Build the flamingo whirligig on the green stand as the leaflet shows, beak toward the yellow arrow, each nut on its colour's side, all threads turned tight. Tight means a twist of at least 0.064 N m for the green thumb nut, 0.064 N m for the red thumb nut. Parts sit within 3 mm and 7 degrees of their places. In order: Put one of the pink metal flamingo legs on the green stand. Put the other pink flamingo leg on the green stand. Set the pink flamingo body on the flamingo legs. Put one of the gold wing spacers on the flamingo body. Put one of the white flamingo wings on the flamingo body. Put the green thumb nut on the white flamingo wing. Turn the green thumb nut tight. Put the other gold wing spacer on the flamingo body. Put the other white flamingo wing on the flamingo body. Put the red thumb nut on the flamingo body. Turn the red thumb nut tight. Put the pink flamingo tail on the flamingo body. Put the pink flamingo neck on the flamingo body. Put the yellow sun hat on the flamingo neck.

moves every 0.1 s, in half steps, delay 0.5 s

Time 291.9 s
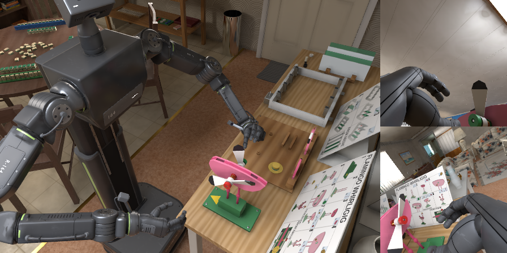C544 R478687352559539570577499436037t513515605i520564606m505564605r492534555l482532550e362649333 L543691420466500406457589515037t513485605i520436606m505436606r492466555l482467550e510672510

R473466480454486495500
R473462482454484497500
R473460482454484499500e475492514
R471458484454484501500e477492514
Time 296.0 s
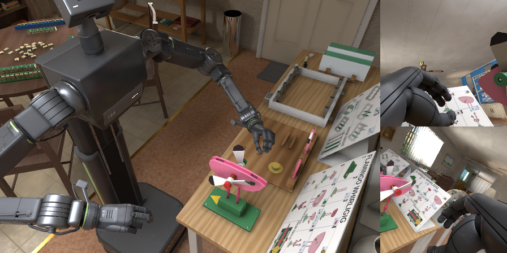C544 R458669337544588520590458488036t513515605i520564606m505564605r492534555l482532550e345646343 L557699416497545411454579541018t512475604i520445605m505445605r492466555l482467550e511665517

L541512489546478497500
L541510489546478497500
L541508489546478497500
L539508491546478497500
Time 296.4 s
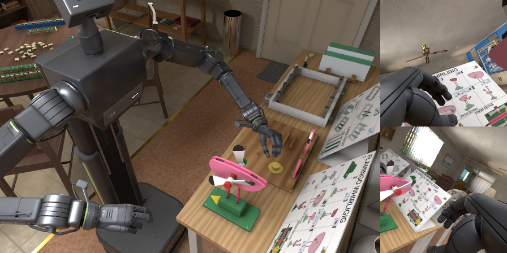C544 R458669337544588520590458488036t513515605i520564606m505564605r492534555l482532550e345646343 L564702414508563423451570552021t512478604i520444606m505444605r492466556l482467550e512664517

L539506493546478495500
L537506492546476497500
L538506495546476497500
L536506496546474497500
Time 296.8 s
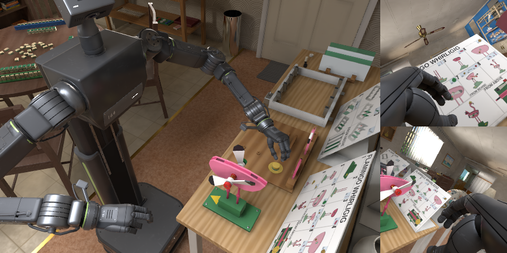C544 R458669337544588520590458488036t513515605i520564606m505564605r492534555l482532550e345646343 L573706413519582446444554563022t512478604i520444606m505444605r492466556l482467550e515663513

L536508498546474497500
L534510498546476497500
L532512500546476497500
L528514500546476497500
